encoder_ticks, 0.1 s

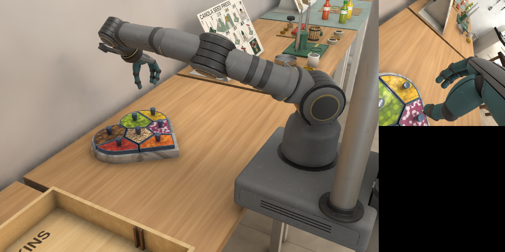R joints -35 64 -62 51 15 89 95, 577 -12 980, 0 0 -100, -21 -98 0, 39, tips 13 14 104, 20 65 105, 6 66 105. Torso joints 543. Base. Camera -122 829 1467, 47 -72 -51, -85 -53 -2
1650,2776,1345,2632,2223,3065,3124,39,13,14,104,20,65,105,6,66,105,543,0,0,2048

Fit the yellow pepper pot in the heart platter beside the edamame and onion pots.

done
